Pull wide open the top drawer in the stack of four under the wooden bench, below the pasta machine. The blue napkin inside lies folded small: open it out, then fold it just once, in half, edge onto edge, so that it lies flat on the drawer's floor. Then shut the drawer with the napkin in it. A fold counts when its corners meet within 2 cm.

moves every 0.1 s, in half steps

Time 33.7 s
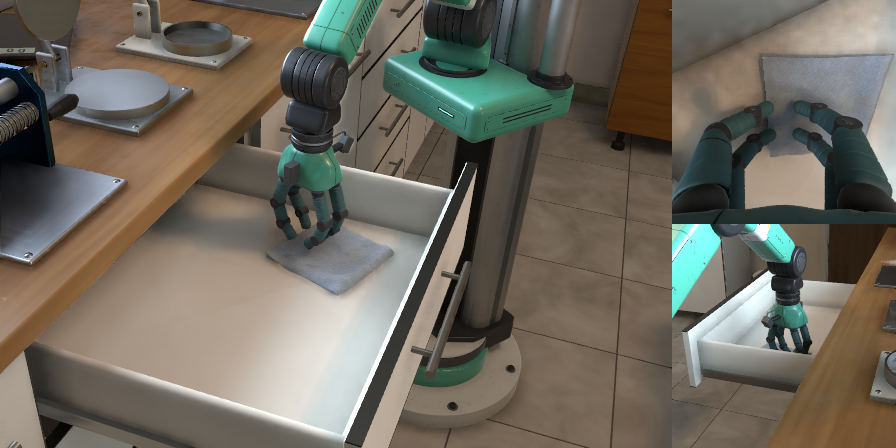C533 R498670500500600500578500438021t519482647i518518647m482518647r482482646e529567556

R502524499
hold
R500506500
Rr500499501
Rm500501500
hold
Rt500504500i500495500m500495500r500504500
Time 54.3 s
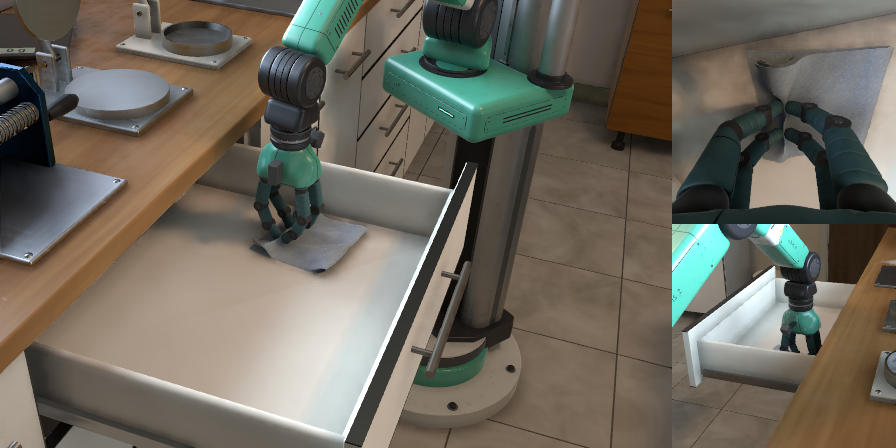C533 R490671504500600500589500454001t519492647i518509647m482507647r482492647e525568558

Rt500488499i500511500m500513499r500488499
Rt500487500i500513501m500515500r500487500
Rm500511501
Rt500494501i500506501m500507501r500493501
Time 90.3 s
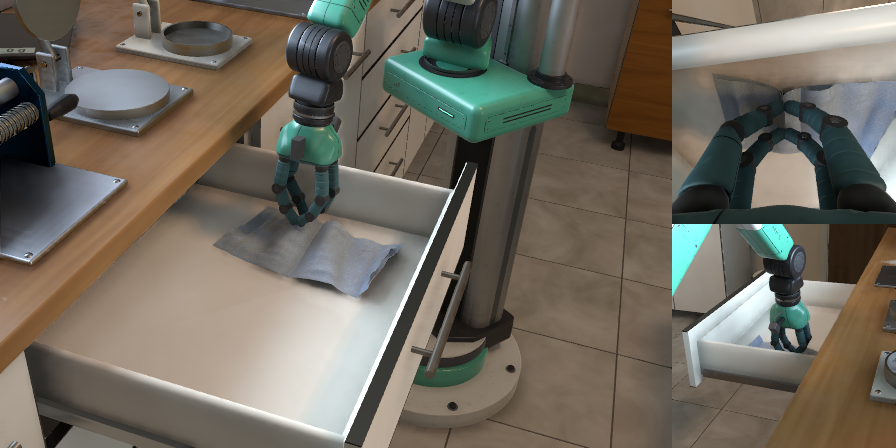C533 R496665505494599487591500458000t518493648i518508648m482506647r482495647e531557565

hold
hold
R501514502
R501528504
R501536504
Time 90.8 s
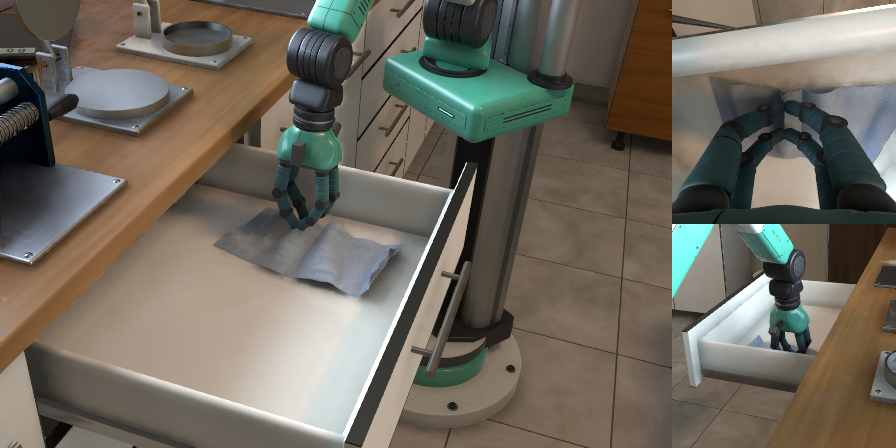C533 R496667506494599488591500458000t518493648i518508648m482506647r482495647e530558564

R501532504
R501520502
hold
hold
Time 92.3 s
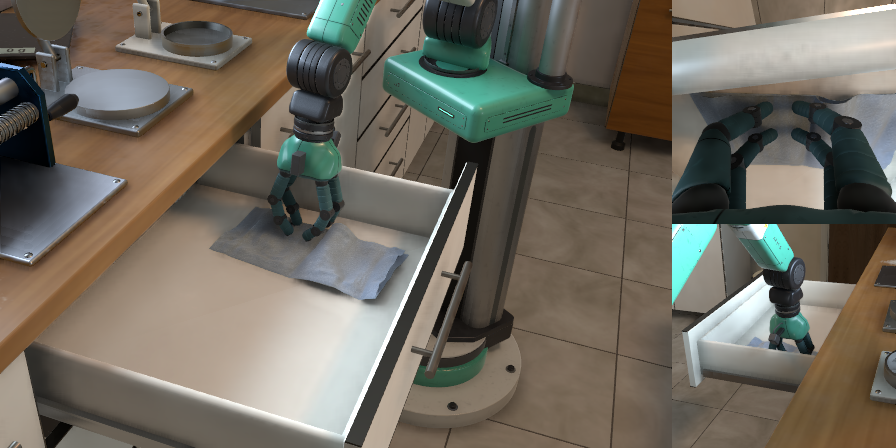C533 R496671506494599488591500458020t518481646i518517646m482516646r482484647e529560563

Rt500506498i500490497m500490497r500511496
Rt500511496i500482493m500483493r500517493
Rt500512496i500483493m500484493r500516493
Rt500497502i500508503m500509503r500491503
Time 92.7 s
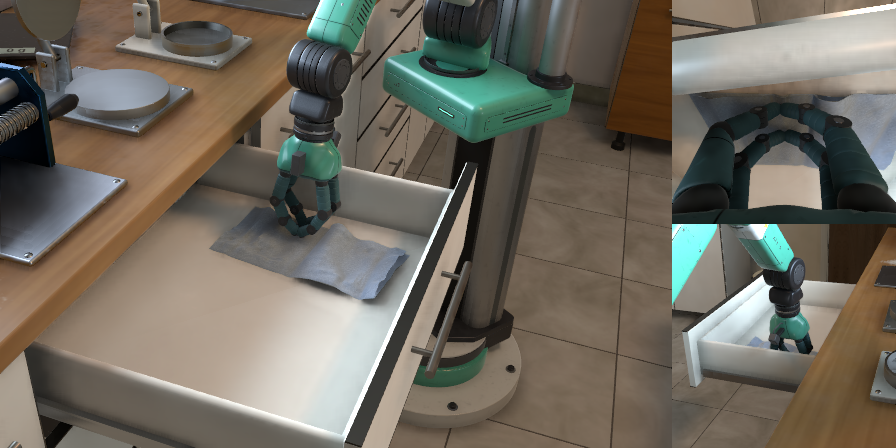C533 R496671506494599488591500458000t518490643i518503641m482506643r482494643e529560563

Rr500489504
hold
hold
hold
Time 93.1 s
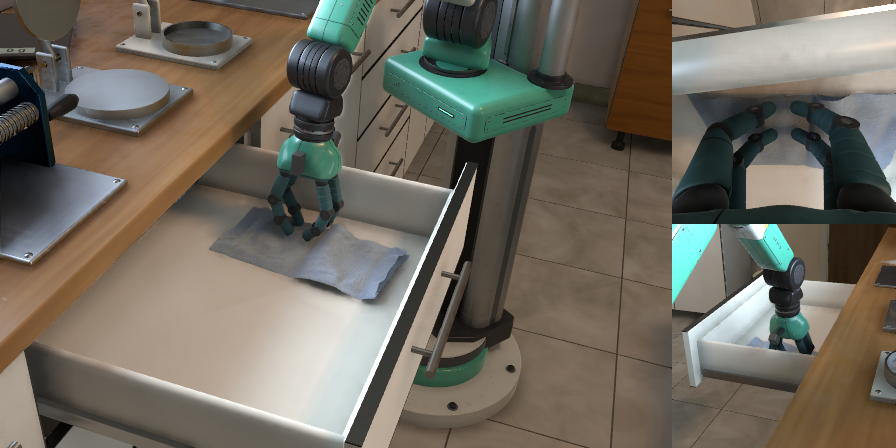C533 R496671506494599488591500458015t518484646i518515646m482516646r482484646e529560563

R502480499t500491501i500510501m500508500r500492500
R504462499t500490500
R512446493500502500500t500493500i500507500
R524448489500502500500t500498500
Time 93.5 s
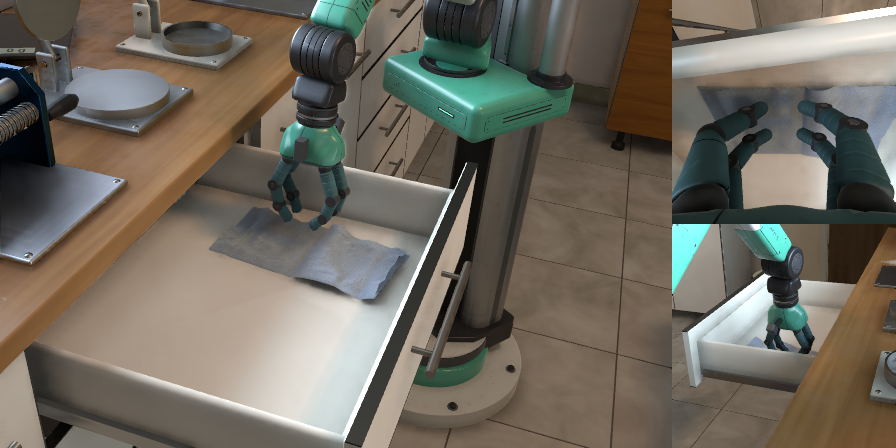C533 R498664506494599488590500457033t518475646i518524647m482523646r482477646e531557565

R541462480t500501500
R553478475
R553492475
R543496479
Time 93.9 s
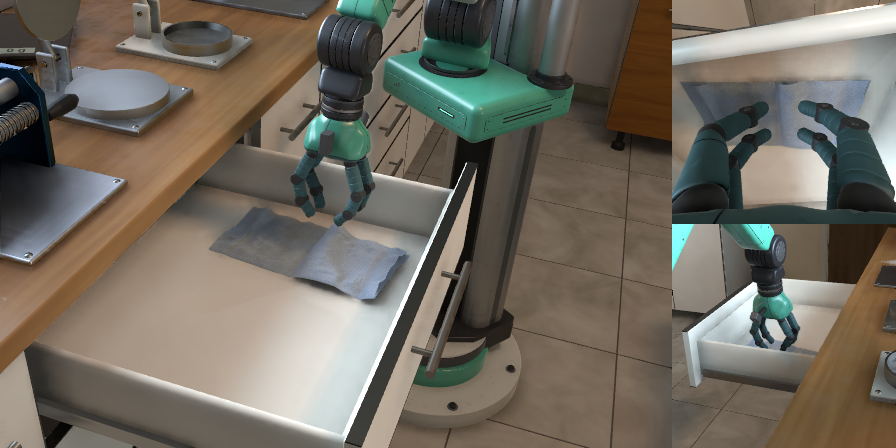C533 R506660502494599488590500457032t518476647i518524646m482524646r482476646e537554565

R525498488
hold
R502500499
hold
hold
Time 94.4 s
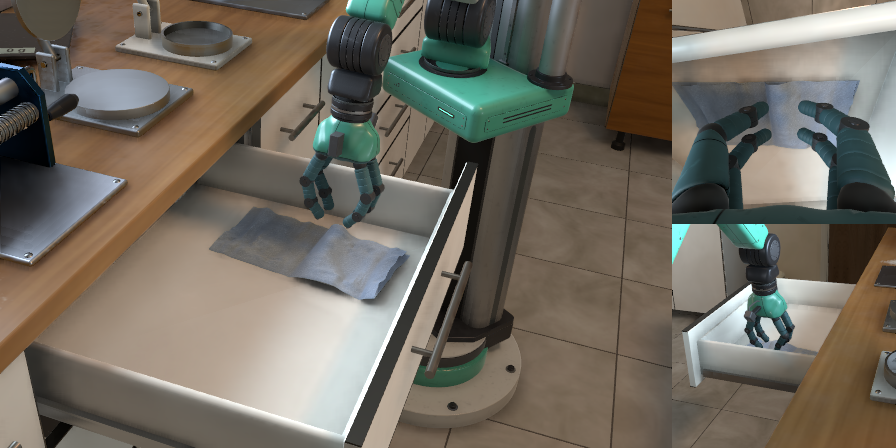C533 R509660500494599488590500457032t518476647i518524646m482524646r482476646e539554564

R497516503494500502500
R497534508491500504500
R497544510490498506500
R498542507491498505500
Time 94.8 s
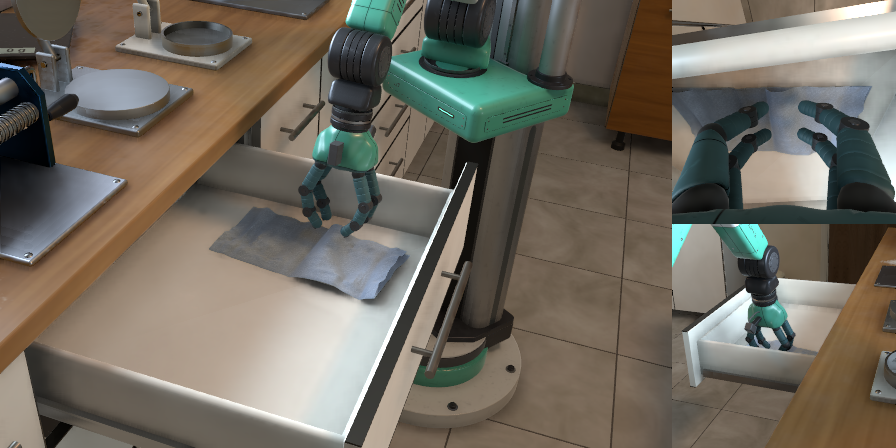C533 R509665501492598483591500458032t518476647i518524646m482524646r482476646e538554564

R500534504
R499526503
R498514501
hold
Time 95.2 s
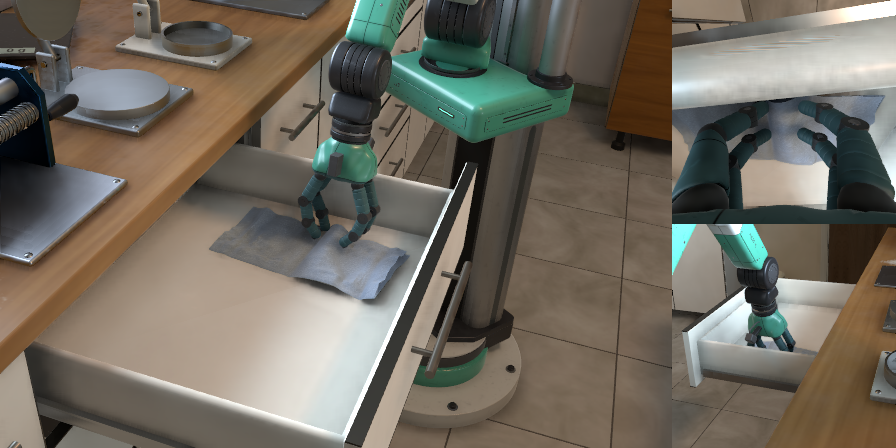C533 R509670502491598481591500458032t518476647i518524646m482524646r482476646e537556563

hold
hold
Rt500505500i500495500m500495500r500505500
hold
Rt500505500
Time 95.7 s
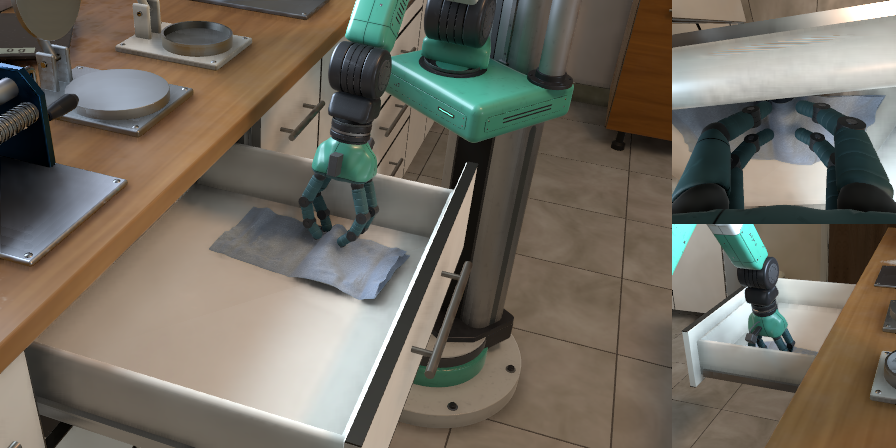C533 R508670502491598481591500458024t518480647i518520646m482520646r482480646e537556563

Rt500505500i500495500m500495500r500505500
Rt500505500i500495500m500495500r500505500
Rt500505500i500495500m500495500
Rt500505500i500495500m500495500r500505500
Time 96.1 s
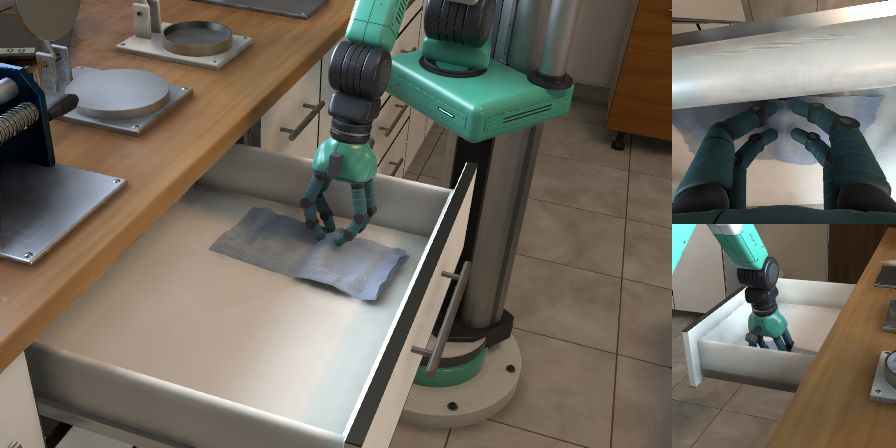C533 R508670502491598481591500458013t518486647i518515647m482515647r482485646e537556563

Rt500505500i500495500m500495500r500505500
Rt500505500i500495500m500495500r500505500
Rt500505500i500495500m500495500r500505500
Rt500505500i500495500m500495500r500505500
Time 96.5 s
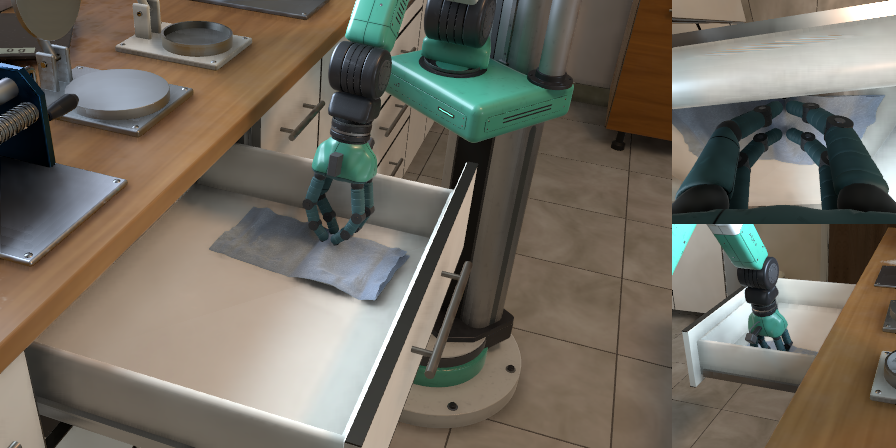C533 R509670502491598481591500458001t518492647i518510647m482509647r482491647e537556563

Rt500505500i500495500m500495500r500505500
Rt500505500i500495500m500495500r500505500
Rt500505500i500494500m500495500r500505500
Rt500505499i500493499m500494499r500506499
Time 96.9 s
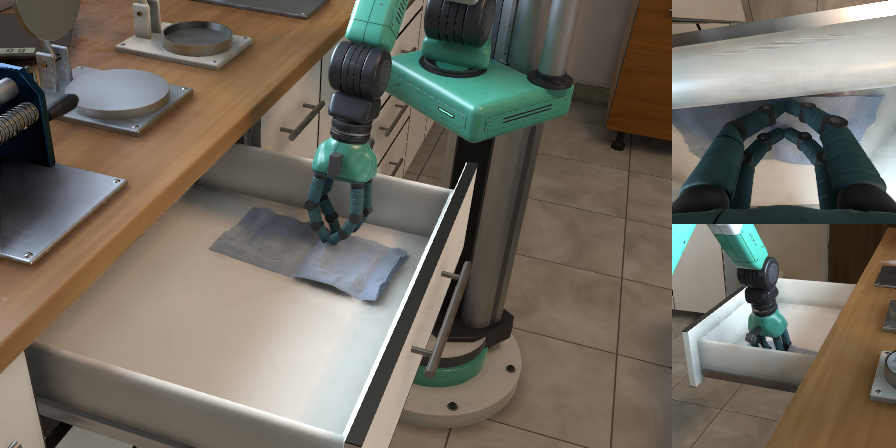C533 R509670502491598481591500458000t518495648i518508649m482506648r482494648e537556563

Rt500503498i500495498m500496498r500504498
Rt500508497i500489495m500490496r500510496
Rt500511495i500485492m500486493r500514493
hold
Ri500486493m500487494r500513494
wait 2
R499488496
R497474493
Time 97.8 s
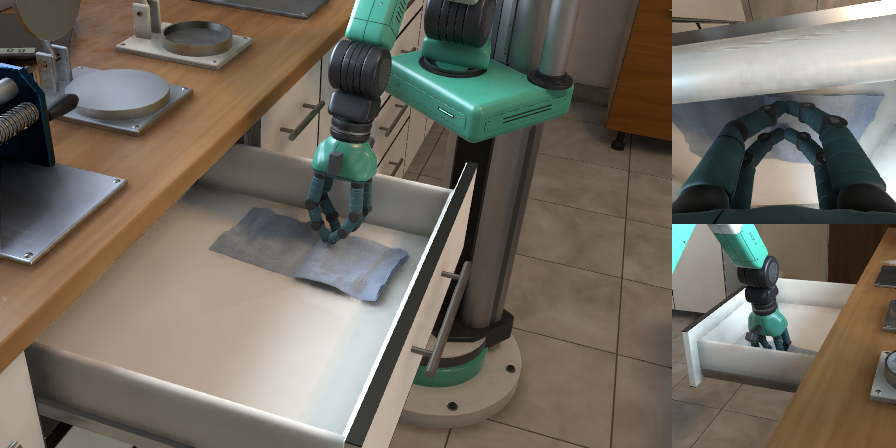C533 R508669501491598481591500458000t518496648i518507648m482506647r482494647e537556563

R497466493
R498470494
R499482496
hold
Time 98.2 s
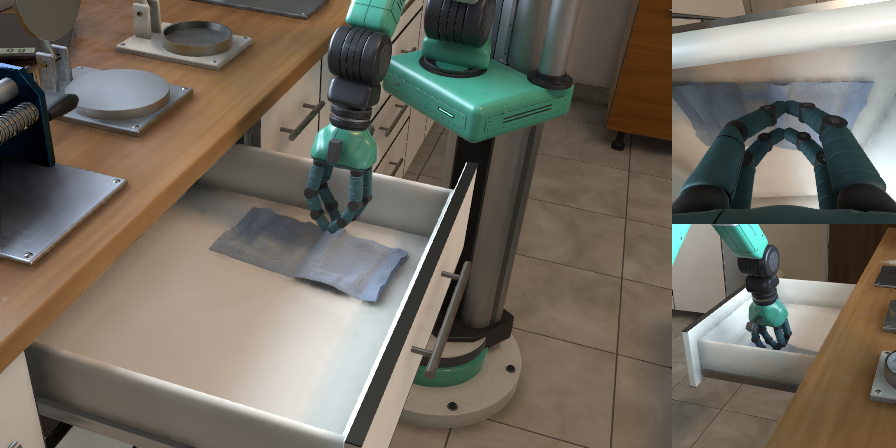C533 R508664500491598481591500458000t518496648i518507648m482506647r482494647e538554564

Rt500500499i500497499m500498499r500502499
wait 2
Rt500503499i500494498m500495498r500505498
Rt500504499
hold
Rt500503498i500495498m500496498r500504498
Ri500496498
Rt500502498
Rt500503498i500494497m500495498r500506498
Rt500504498i500493497m500493497r500507497
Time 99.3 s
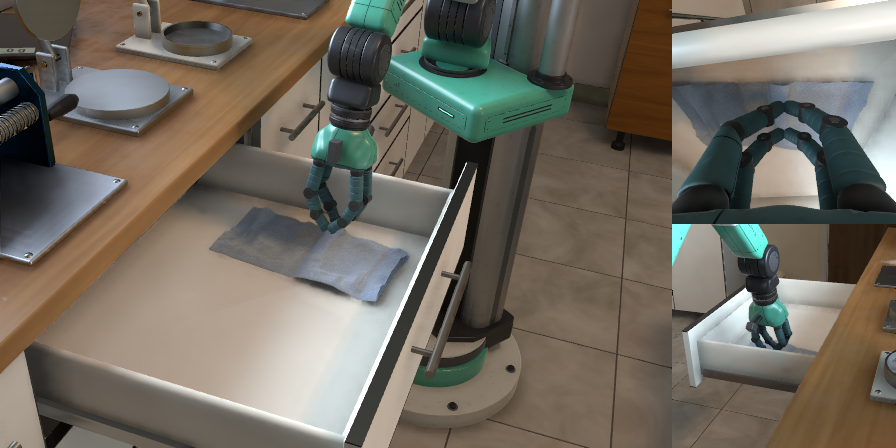C533 R508664500491598481591500458000t518494647i518506647m482506647r482494647e538554564

Ri500493497
Rt500502499i500496498m500496498r500504498
Rt500497500i500502499m500502499r500498499
Rt500492499i500507499m500507499r500493499
Rt500492500i500508500m500508500r500492500
Ri500506500m500506500
Rt500498500
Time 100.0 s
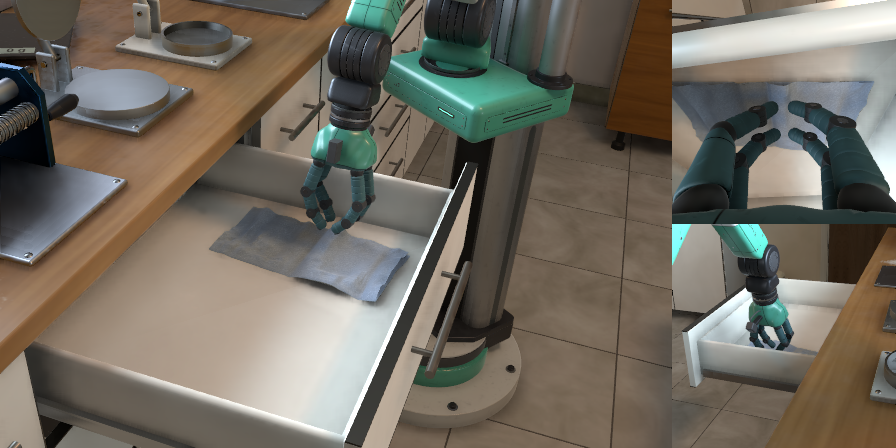C533 R508664500491598481591500458011t518486647i518513647m482513647r482487647e538554564

Rr500499500
Rt500501500
hold
Ri500499500
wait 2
R501512504504500499500
R500524506507500495500
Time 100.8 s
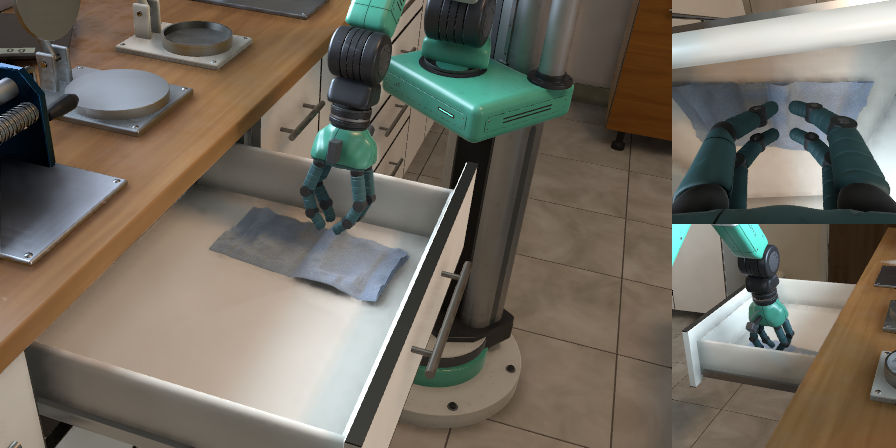C533 R508664500491598481591500458011t518487647i518513646m482514646r482486647e538554564

R500532506509500495500
R501530502
R501524502504500499500
R500518500
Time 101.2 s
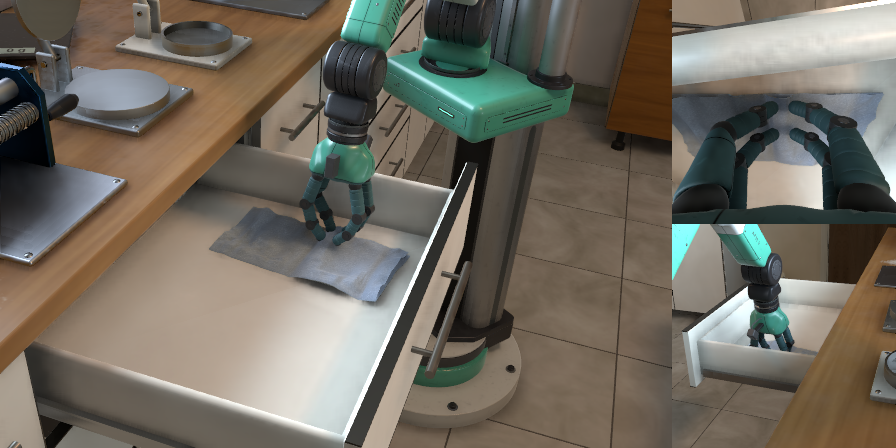C533 R508670501493599485591500458011t518487647i518513646m482514646r482486647e537558561

R500512500
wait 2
Rt500499500i500501500
hold
Rt500504500i500496500m500495500r500505500
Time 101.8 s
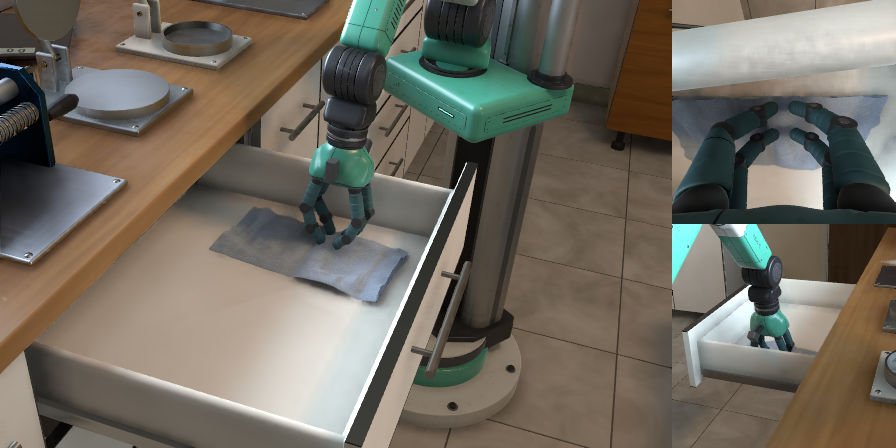C533 R508671501494599486591500458010t518487646i518513646m482514646r482486647e536558561

hold
Rm500495500r500505500
Rt500504500i500496500m500495500r500506500
Rt500504500i500496500m500495500r500505500
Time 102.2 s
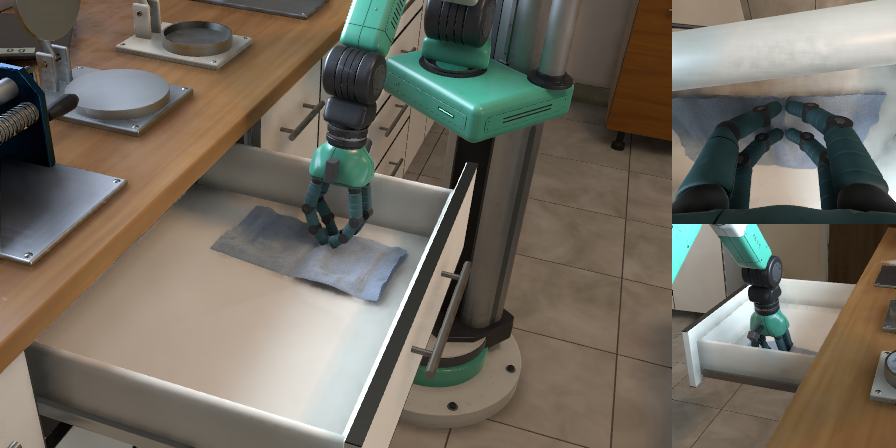C533 R508671501494599486591500458003t518491647i518510647m482508647r482492647e536558561

Rt500505500i500495500m500495500r500506500
Rt500505500i500495500m500494500r500506500
Rt500505500i500495500m500494499r500507499
Rt500502499i500497499m500496498r500504498
Rt500507497i500491496m500490495r500511495
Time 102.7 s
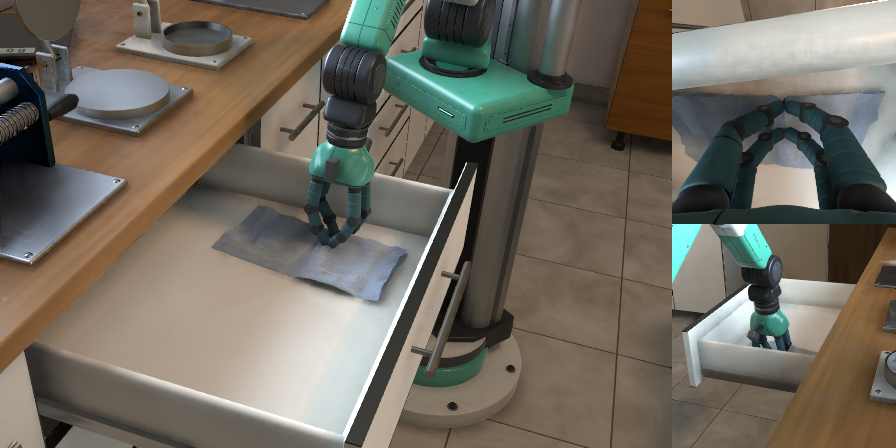C533 R508671501494599486591500458000t518493648i518508647m482506648r482495648e536558561

Rt500510495i500486494m500485493r500515493
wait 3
R499490498
R497476497
R496464495
